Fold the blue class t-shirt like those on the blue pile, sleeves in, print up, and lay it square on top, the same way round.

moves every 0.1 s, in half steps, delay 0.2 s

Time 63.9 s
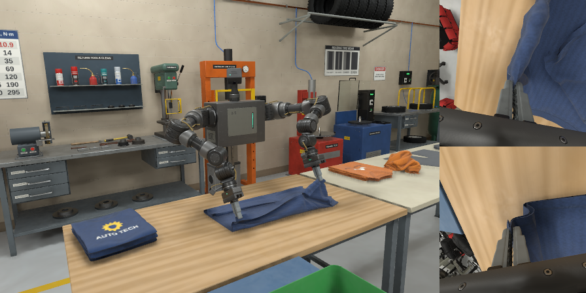C511 R517643560526587457455550574004e448551607 L627625628522591466450541577004e646532693

R474500485500506500500 L485500464500506500500 B491500509
R474500489500506500500 L487498470 B493500508
R478500492 L488498476498504500500 B494500506
R482500494500504500500 L490500480498504500500 B496500504
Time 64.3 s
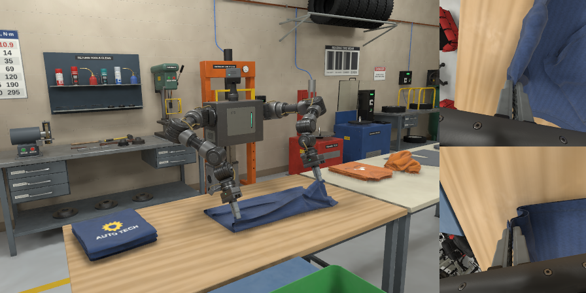C511 R515643560525587457456550575004e448550609 L626625627521592466451540577004e640533696

R484500496 L490500484
R486500498 L492500490500502500500
R490500500500502500500 L494500494
R492500500 L494500494
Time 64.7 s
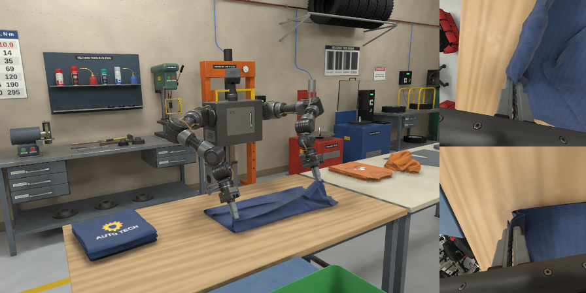C511 R513643560525587456457550575004e446550610 L624625626521591465452541578004e637534697

hold
hold
hold
hold
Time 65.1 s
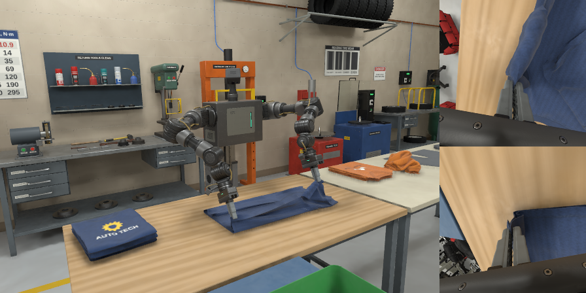C511 R511643560524587456458550576004e445550611 L623625624521591465452541578004e636534696

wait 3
R498500504498500498500 L496500508498498498500
R496500506494500498500 L492500516496494498500
R492500508492500496500 L488502522496492498500
R492498510492500494500 L486504524496492496500
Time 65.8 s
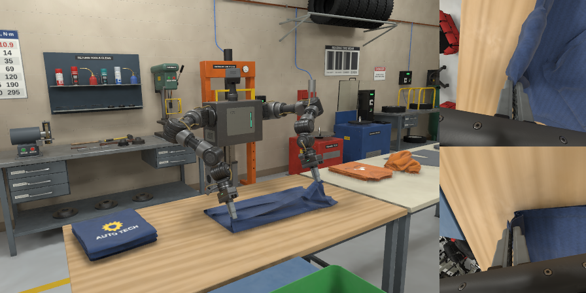C511 R511643560524586456458550576004e444550611 L623625625521591465452541578004e636534696

R492500510492500494500 L486506528496490496500
R492502510490500494500 L484508530494488496500
R492504510490500494500 L484510532494488496500
R492504510490500494500 L482514532494488494500
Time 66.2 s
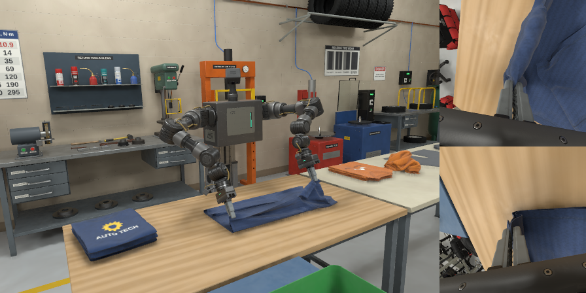C511 R510643562527583451460556573004e440551612 L620626630526589463449545574004e637534696

R494502510488500494500 L482514534494488494500
R492504510488500494500 L480516534494488494500
R492504510490500494500 L482516534494488494500
R492504510490500494500 L482520534494488494500
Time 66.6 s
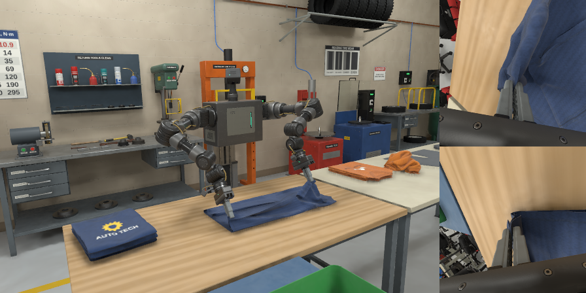C511 R508644564530578445462562568004e435554614 L617628636532587462445550567004e635536695

R492506510490500494500 L482524534494488494500e468504480
R492508510490500494500 L482526534496488494500e458500474
R492510510492500496500 L482528530496488494500e454506472
R492508508492500496500 L482532530496488496500e452514470
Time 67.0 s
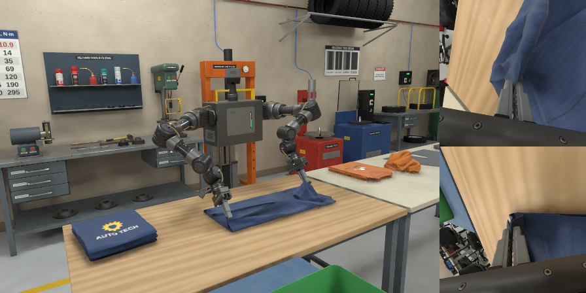C511 R507645566533573440465568564004e431556616 L613632643538584461441555560004e631539692

R496510508492500496500 L484534528496488496500e450510474
R496508506492500496500 L486530526496488494500e450518476
R498508506e498508502 L488528524496492494500e460522482
R498508504 L488528522496494496500e464520482
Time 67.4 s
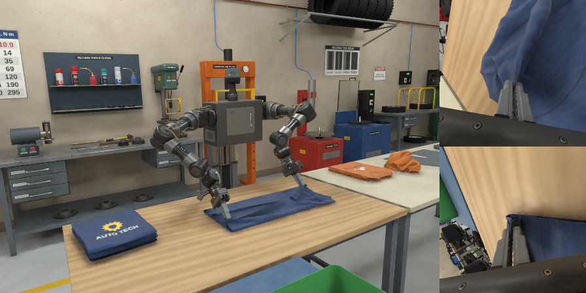C511 R505647567535569436467573560004e428559618 L610638649544581462439558553004e621540686

R500506502 L490524518496496498500e466512486
R500508504 L492524516498496498500e468512486
R500508504 L492522514498496498500e472514488
R502504502 L494516508
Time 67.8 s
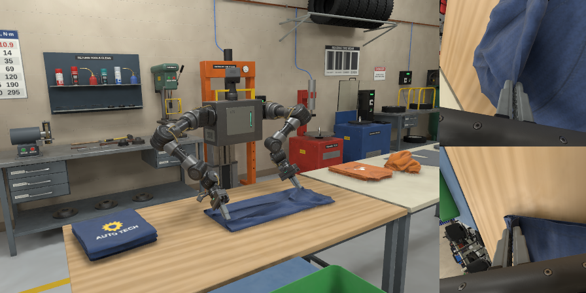C511 R505648568536567435467574558004e429560618 L607644653548579462438562548004e613544683

L496512506500498498500
hold
hold
hold
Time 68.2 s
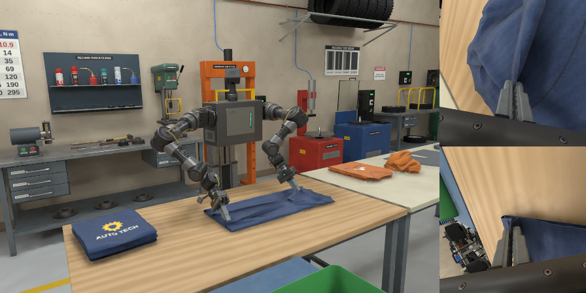C511 R505650569536567435468574558004e429561618 L606648655550578462438563547004e609547681

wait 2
R500500502508500504500 L500502512502498504500
R498502506518500508500 L498504524504496506500
R500502508524500512500 L498506528506494510500
R500502508526500516514 L498508526508492512514
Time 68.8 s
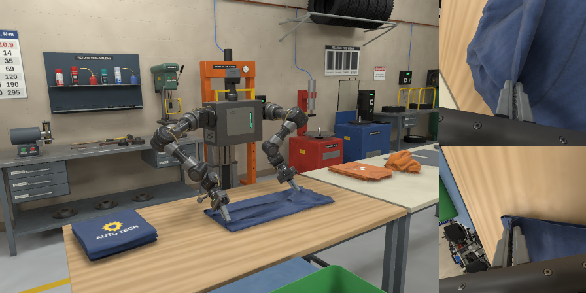C511 R505650569535568436467573560004e429561618 L606648656550578463437562547004e609547681

R500504506526500518500 L498506516512492518500
R500504506528500518522 L496506508514494522526
R498506506530500516500 L496506504516496526500
R500504508532500516504 L494508504518498528511
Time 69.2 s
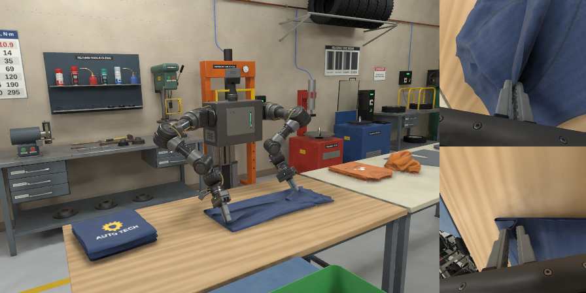C511 R505650570528581449460558571018e434556615 L605649661544584470430554547010e615546683

R498506512532500518500 L490508504518500528500
R496506514534500520500e560478482 L486510508520500530500
R492508520534500520500 L480510512518500530500
R490506524534500520500 L476508514518500530500
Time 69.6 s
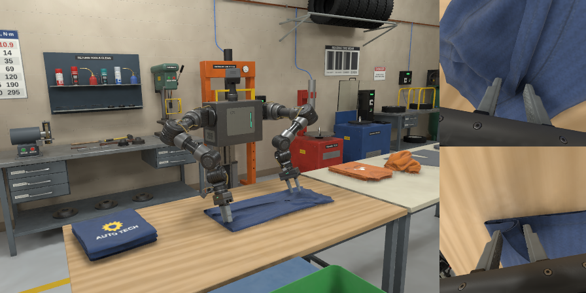C511 R505652572518593469455536581034e443553611 L604651662528594482421534551036e627544689

R486506530534500520500 L472506518518500530500
R484504532534500520500 L468502520518500530500
R484500532534500520500 L468500520518500528500
R484496532534500520500 L468498520518500528500
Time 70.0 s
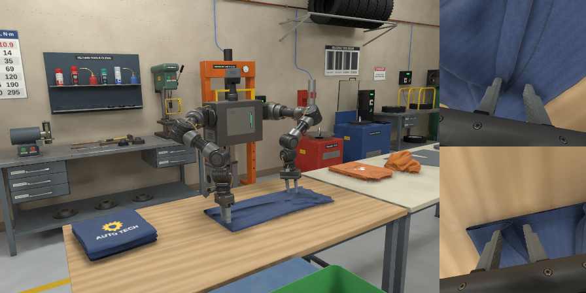C511 R502653577505600492452509587034e455551609 L599652665508600495416509554036e634546694

R484494530532500518500 L470498518518500528500
R484494528530500518500 L470496520516500526500
R486488526522500514500 L472492518512500518500
R488482524512500508500 L472488518508500510500
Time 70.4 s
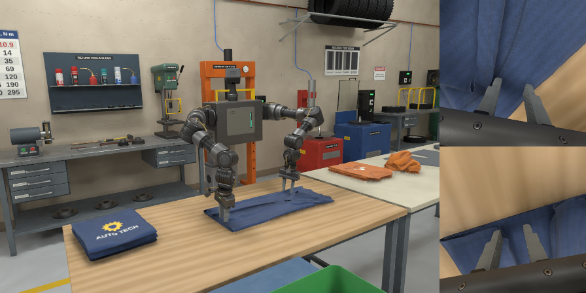C511 R499653583491598516452482586034e467552608 L593652669488599508417486554036e638548697

R488470520498500498500 L476476518502500500500
R488460516486500492500 L480462518494500492500
R492444516476500486500 L492442522488500484500
R498432518472500484500 L504428530486500478500e498428500
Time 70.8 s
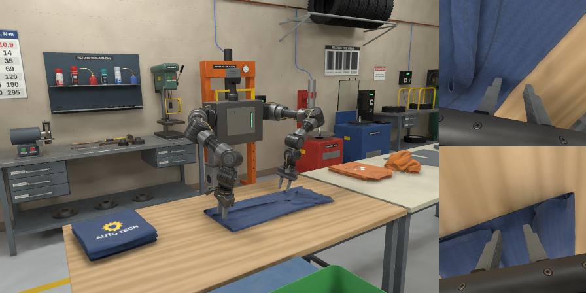C511 R497649588486596525454471584034e469550607 L587650672480597514419476553036e639549698

R504422524472500484500e408448516 L524420534484500476500e498414506
R508422528474500486500e426454518 L536422536486500476500
R506448522484500490500e452470514 L530448526492500484500
R504480510
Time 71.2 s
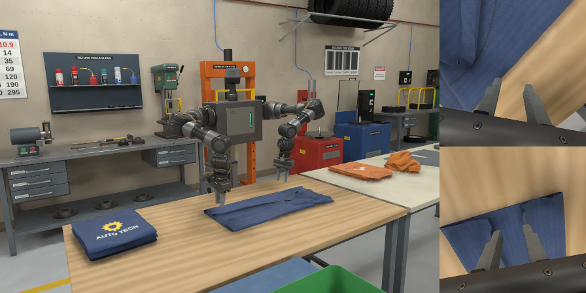C511 R496636591496600507452492587034e449541609 L588636678493600504416492554036e639535698

hold
R502502496
hold
hold
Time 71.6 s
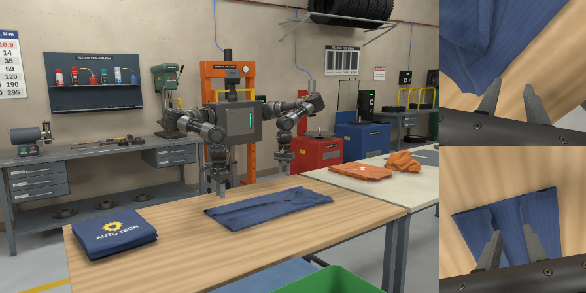C511 R497629594500600499452501588034e443537611 L592630681500600500416500554036e640528700

hold
R500498504 L500500504
L500500502
hold
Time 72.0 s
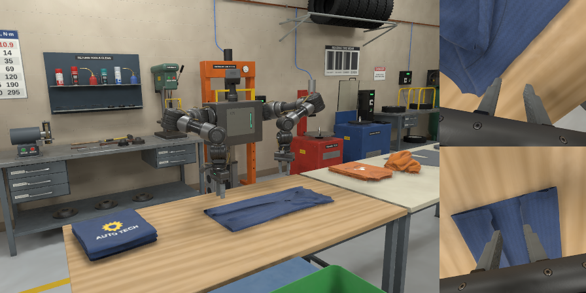C511 R497629594500600500452500588034e444537611 L592630681500600500416500555036e640528700

hold
hold
R512500504500494500500 L494500496500494500500
R524502508500486500500 L490500492500488500500
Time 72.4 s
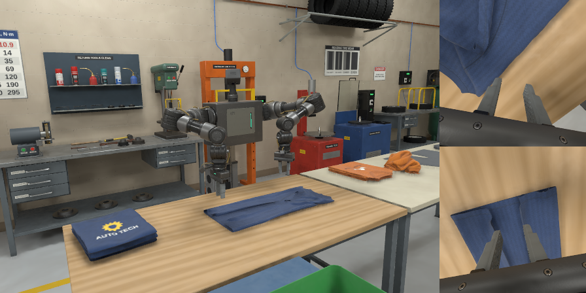C511 R497629594500600500452500588034e443537611 L592630681500600500416500554036e640528700

R532502510500480500500 L488502490500486500500
R534502510500478500500 L486502488500484500500
R538500512500476500500 L484502488500482500500
R540502512500476500500 L482502486500480500500
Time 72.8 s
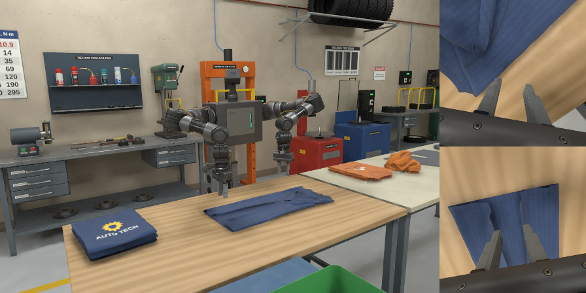C511 R501630596500600500445500583034e447537610 L590630680500600500413500549036e638529699

R544502514500474500500 L482502486500480500500
R548502514500472500500 L482502484498478500500
R550502516500470500500 L480502484498478500500
R550502516500468500503 L480502484500476500500
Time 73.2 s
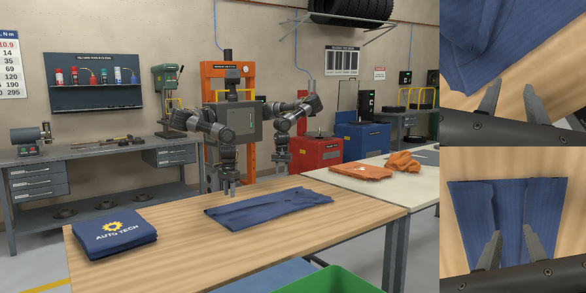C511 R509630598500600500431500572034e454537609 L586630677500600500407500537036e635530696

R552502516500468500500 L478502482500476500500
R556502516500466500500e556492498 L476502480500474500503
R556502518500464500500 L476504480500474500500
R558502518500464500500 L476504482500472500500
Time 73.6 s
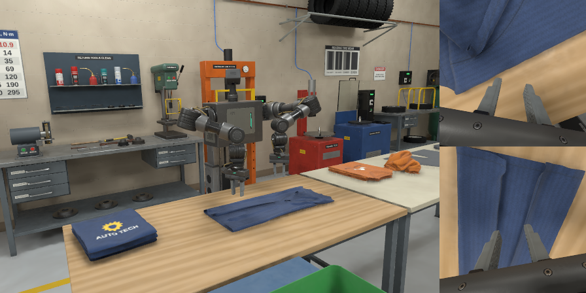C511 R519631601500600500417500555037e464537608 L582631674500600500402500521036e631531693

R558504520500464500500 L476504482500472500500
R560502518500464500500 L476502480500472500500
R562502518500462498500 L474502478500472500500
R560502520500462498500 L474502478498472500500
